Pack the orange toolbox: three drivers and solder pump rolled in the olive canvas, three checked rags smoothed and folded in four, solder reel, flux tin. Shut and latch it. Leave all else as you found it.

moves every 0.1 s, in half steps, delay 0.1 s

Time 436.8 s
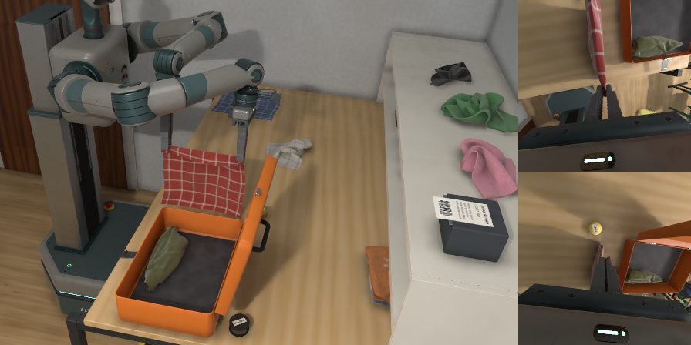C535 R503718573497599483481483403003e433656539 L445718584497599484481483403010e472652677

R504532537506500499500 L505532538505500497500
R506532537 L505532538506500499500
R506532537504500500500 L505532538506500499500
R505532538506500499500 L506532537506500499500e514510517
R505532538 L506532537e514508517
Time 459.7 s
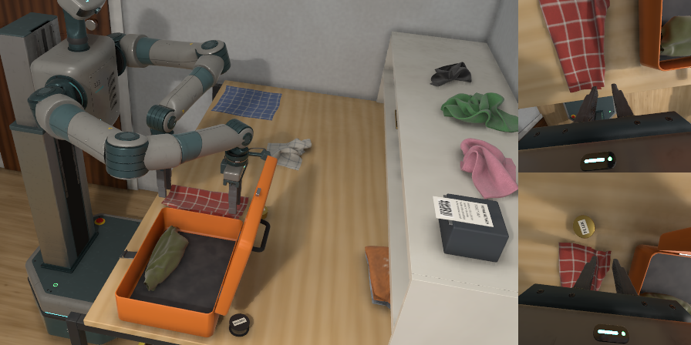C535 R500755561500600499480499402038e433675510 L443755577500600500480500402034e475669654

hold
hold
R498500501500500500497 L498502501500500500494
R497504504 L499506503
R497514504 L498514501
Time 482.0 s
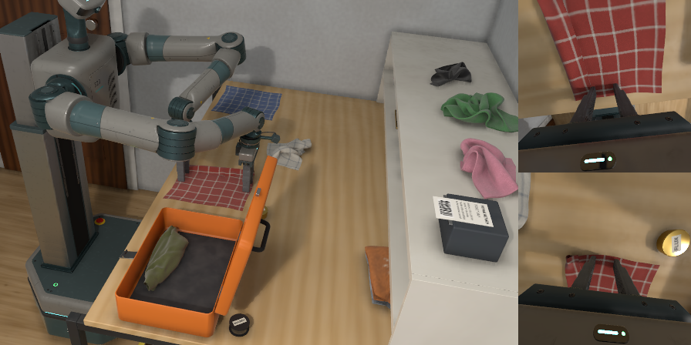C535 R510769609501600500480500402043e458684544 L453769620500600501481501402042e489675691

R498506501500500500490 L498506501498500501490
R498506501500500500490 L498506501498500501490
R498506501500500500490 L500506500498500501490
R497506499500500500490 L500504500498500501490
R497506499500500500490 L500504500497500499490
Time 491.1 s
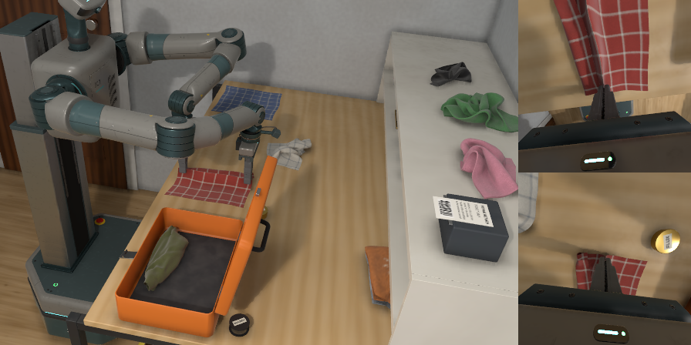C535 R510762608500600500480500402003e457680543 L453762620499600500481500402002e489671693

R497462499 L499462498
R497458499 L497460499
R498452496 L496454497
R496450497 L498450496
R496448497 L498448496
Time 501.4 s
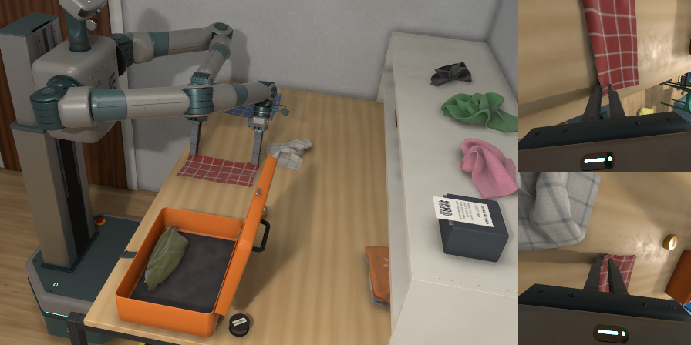C535 R516765640492590458483457411017e466685606 L459765651492590457482457412016e475690762

R498480505504500500500 L498480505
R497484504 L500486504504500498500
R498490501 L498492501
hold
R497496499502500499500
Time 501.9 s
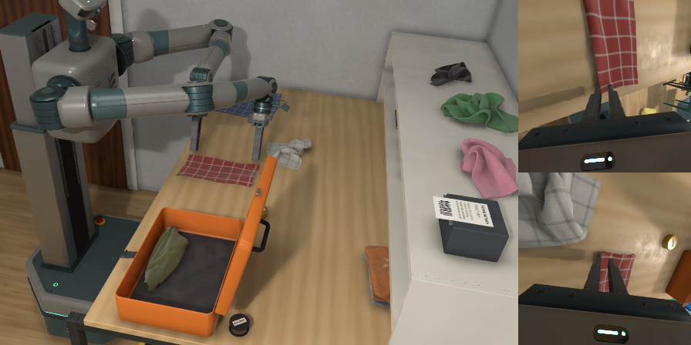C535 R517762641492591460483459410017e466683606 L459762652493591460482459410016e475687762

R497498499
hold
hold
R496496497502502499536 L500494504502502499524e498486505
R494494494504504498500 L503490514504506498500e494484510
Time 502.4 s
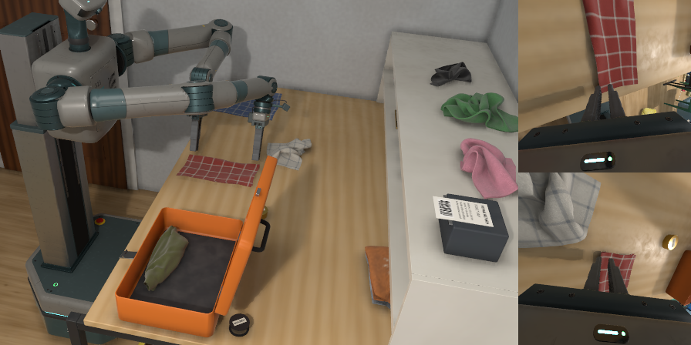C535 R517762641492592460483460410017e466683605 L459762652493591460482459410016e475687762

R494488489507506496500 L509482529506512494500e487476518
R491484484509508495500 L512478543508518494500
R492480481513512495500 L518472554511522492500
R490478481515512494500 L521468559510524490500
R490476478515514494500 L521466564512524489500
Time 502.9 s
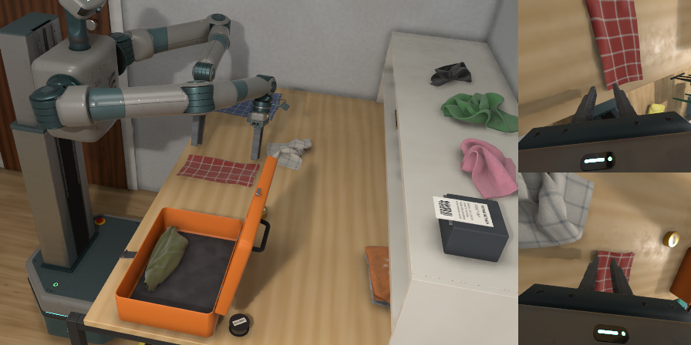C535 R516759639493594466476466409053e467679595 L462758660493594465470465411040e471681768

R490476478514514492500 L522466566512526489500
R489476479514516492500 L522466563513526491500
R488478482514518492500 L528468560513528491500
R483482484512522493500 L535472549510530490500e481480519
R477488487511528494500 L542478541509532491500e486482512
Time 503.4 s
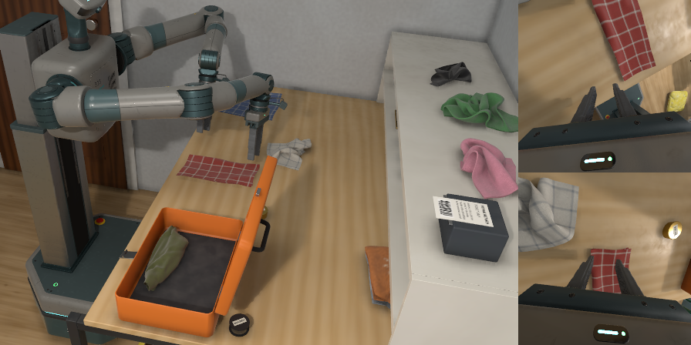C535 R514754634496597477464477409053e466674581 L468751674494597475451475417040e464676776

R472494490508534494500 L551484532509534491500
R470496491508540494500 L555488527507536492500
R468498492506542494500 L561488524507538492500
R467498493506542494500 L561488521507538492500
R465498494506542494500e495492469 L561488521507538492500
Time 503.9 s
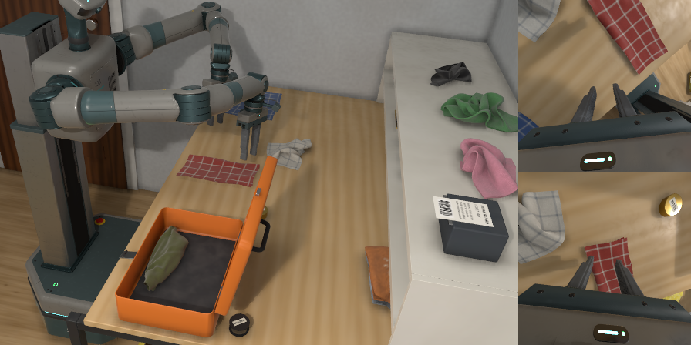C535 R508754633495599484440485422053e465673572 L480748681494598481429482432040e463674776

R467498493506542494500e494486472 L561488520507538492500
R467498493506542494500e493490470 L561488521507538492500
R467498493506542494500 L561488521507538492500
R467498493505542493500 L561488521507536492500
R467498493505542493500 L561488521506536490500
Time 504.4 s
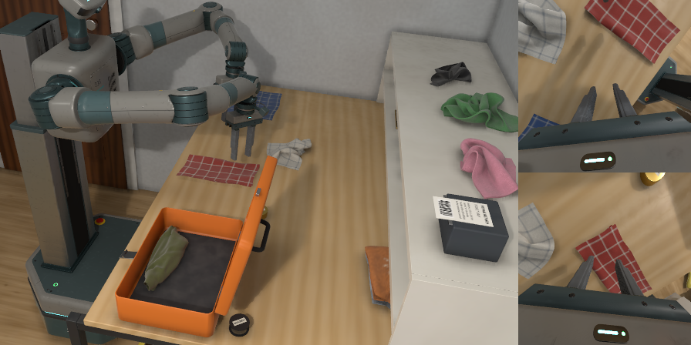C535 R502754631496599490417491444053e463670564 L494746686495599487411489455040e466674773

R468498495506542494500 L561490521506538490500
R468498495506542494500 L559490521507538492500
R468502495504540495500 L555490518507536492500e515492478
R467506497504540495500 L551492514508534494500
R465512498505540497500 L543492509506534494500
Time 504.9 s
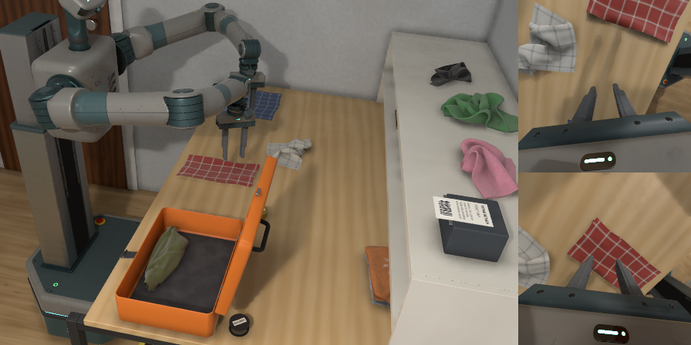C535 R494754630499600495403498475053e461668558 L508744691498600493401496484040e468673770

R467518502505538497500 L537496505506532494500
R469522501504538500500 L533496503504530495500
R468522504504538500500 L530498502507530496500
R468522504504536500500 L528498501505530497500
R468522504504534498500 L527498499505528497500
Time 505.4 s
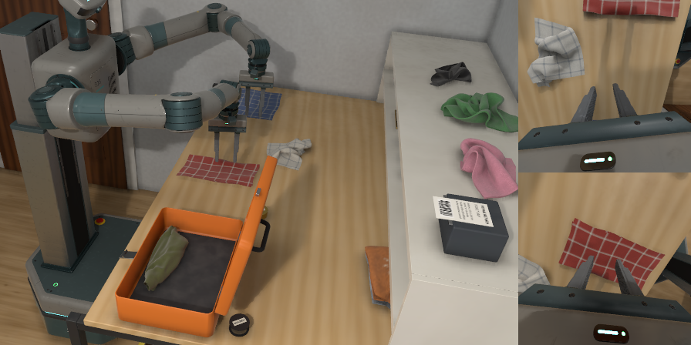C535 R488758631499600498400499502053e460670555 L515743692499600497400499505040e471673765

R474522503504528498500 L520498499505522497500
R480520501504522498500 L515498499504516498500
R488518499 L509498500504510498500
R492516498500506500500 L507498501
R496516500500502500500
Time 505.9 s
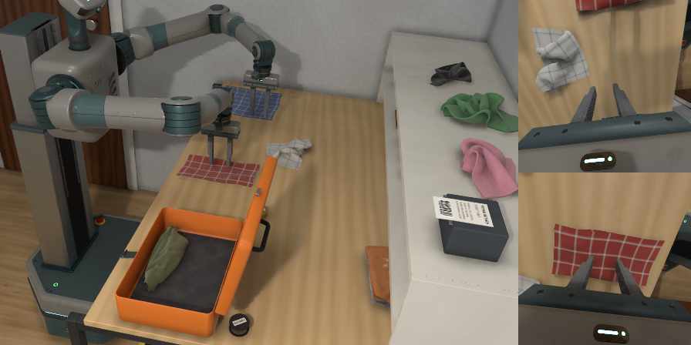C535 R484763632500600500402500519053e460672553 L519743692500600500402500519040e473673763

R497516499 L502498499
R497516499 L501498497
R497514499 L501498497
R497514499e503506505 L501496497
R497512499
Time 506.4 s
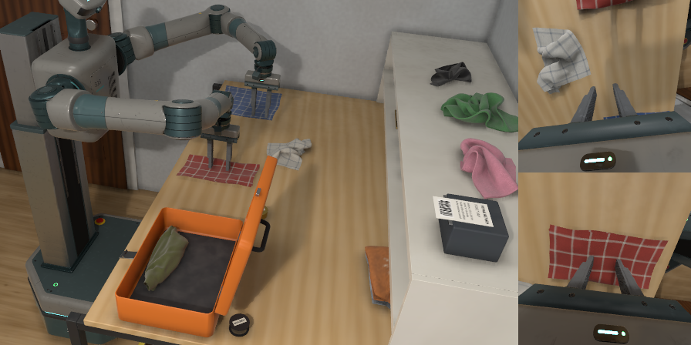C535 R484767632500600500402500520053e461674554 L520743692500600501402500519040e473673762

R499510498
L499498498
hold
R497500499
hold
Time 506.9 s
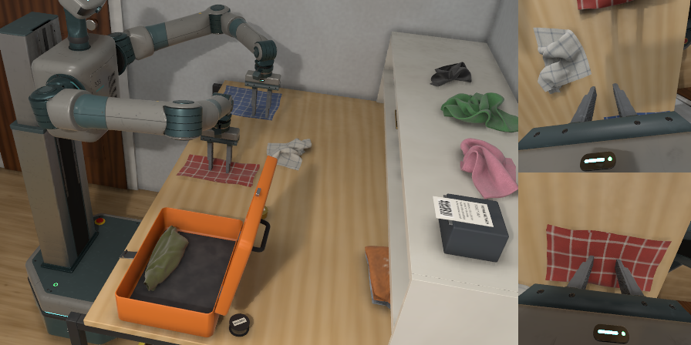C535 R484769632500600500402500520053e461674554 L521743692500600501402500519040e473673762

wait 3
R499500498
R499504498
R497506499
R497508499
hold
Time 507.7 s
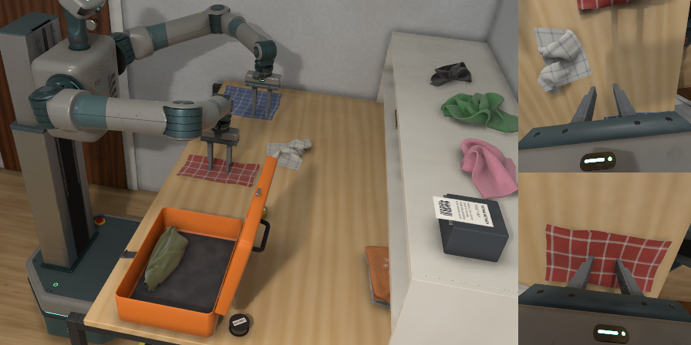C535 R484769632500600500402500520053e461675554 L521743692500600501402500519040e473672762

hold
R497508499500500500490
R497506499500500500490
R497506499500500500490
R497506499500500500490
R497506499500500500490
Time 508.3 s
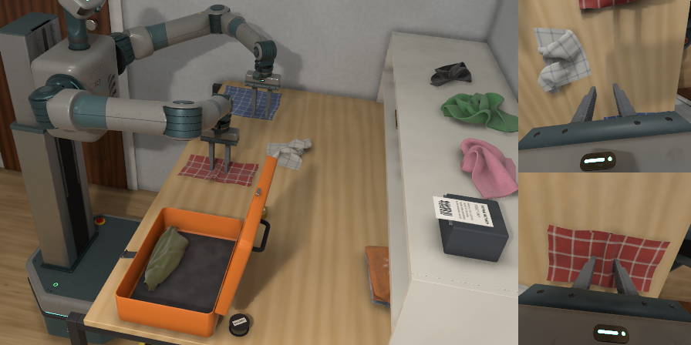C535 R484769632500600500402500520033e461675554 L521743692500600501402500519040e473673762

R496506497500500500490
R496506497500500500490
R496506497500500500490
hold
hold
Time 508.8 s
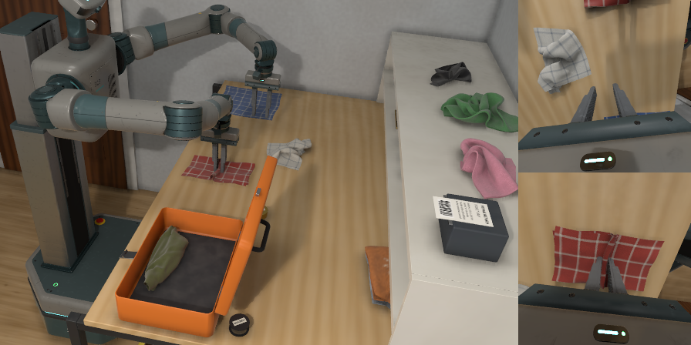C535 R484769632500600500402500520015e461675554 L521743692500600501402500519040e473673762

hold
hold
R499498498
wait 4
R496498497500500500493
R497498499500500500493
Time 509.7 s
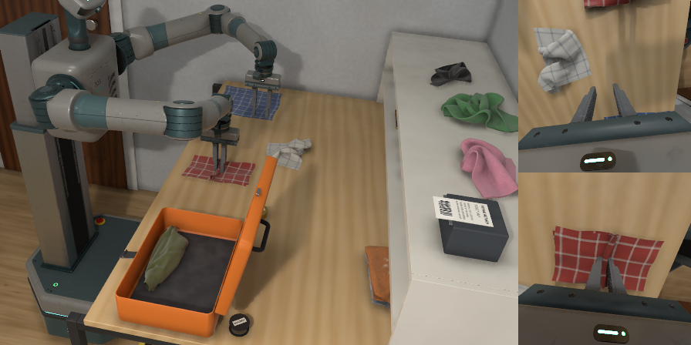C535 R484769632500600500402500520009e461674554 L521743692500600501402500519040e473672762

R499498498500500500494 L497498499
R499500498
hold
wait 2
R497496499
R497492499
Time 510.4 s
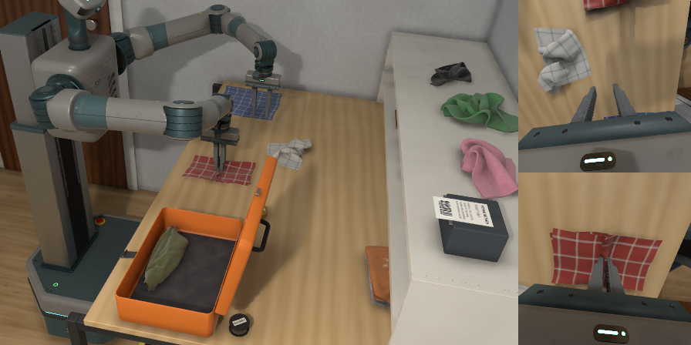C535 R484769632500600500402500520008e461674554 L521743692500600501402500519040e473673762

R497484499
R498478496
R498472496
R498468496
R498464496502498499490
